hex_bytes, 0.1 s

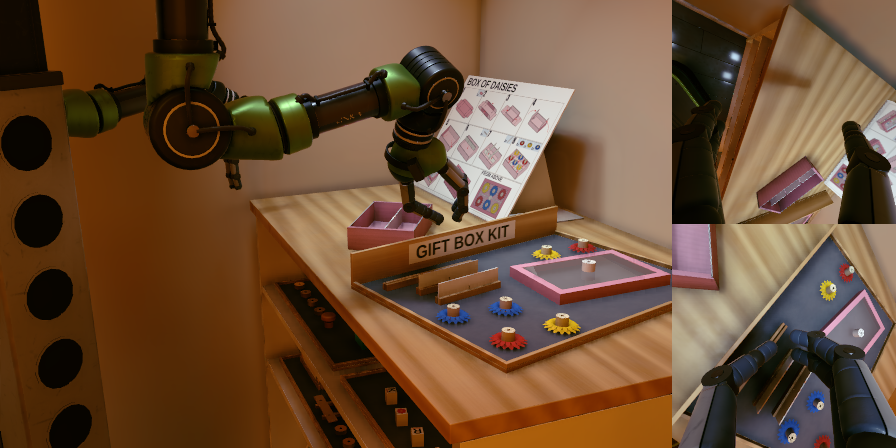R 167 305 1092, 45 85 29, 89 -39 -24, 14, tips 0 -16 145, 12 15 146, -12 15 146. L -172 304 1514, 33 93 17, 74 -37 56, 126, tips 0 75 146, 12 -74 147, -12 -74 147. Base. Camera 413, -1 28 96, 100 3 0

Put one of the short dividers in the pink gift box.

79C85480C80D766972E34800800800800800800800800800800800800800800800005800800800800800800800800800800800800
